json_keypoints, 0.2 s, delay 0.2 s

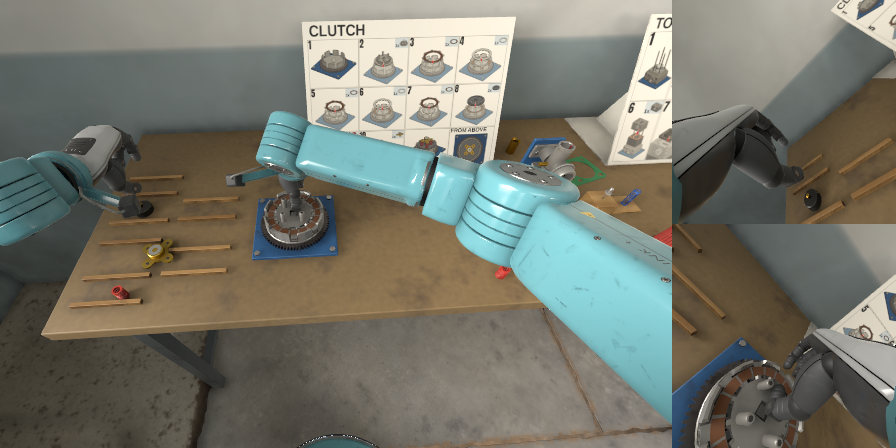R 599 46 836, -5 -5 -100, 100 2 -5, 17, tips 17 23 106, 17 67 108, 7 43 74. L 576 305 943, 45 5 -89, -89 -6 -46, 25, tips 15 -19 125, 15 -74 125, 6 -44 74. Base. Camera 164 -5 1301, 61 -4 -79, -7 -100 0
{"right": {"points": [604.7, 51.4, 956.1, 580.3, 45.3, 837.4, 617.1, 46.1, 835.5], "thumb": [16.6, 23.1, 106.4], "index": [17.4, 66.8, 108.0], "middle": [6.5, 43.1, 74.0]}, "left": {"points": [521.6, 298.7, 1049.5, 556.2, 303.9, 932.5, 595.7, 306.7, 952.8], "thumb": [14.9, -19.4, 124.5], "index": [15.1, -74.1, 125.4], "middle": [6.3, -43.6, 74.4]}, "base": [0.0, 0.0, 0.000]}

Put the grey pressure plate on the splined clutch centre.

{"right": {"points": [592.1, 27.0, 995.5, 577.7, 22.7, 875.3, 610.9, 23.4, 875.8], "thumb": [17.6, 26.7, 106.4], "index": [17.3, 66.6, 108.0], "middle": [6.5, 43.2, 74.2]}, "left": {"points": [521.8, 298.8, 1049.5, 556.1, 303.9, 932.4, 595.9, 306.8, 952.8], "thumb": [14.8, -19.8, 124.6], "index": [15.0, -74.3, 125.5], "middle": [6.3, -43.6, 74.6]}, "base": [0.1, 0.0, 0.000]}
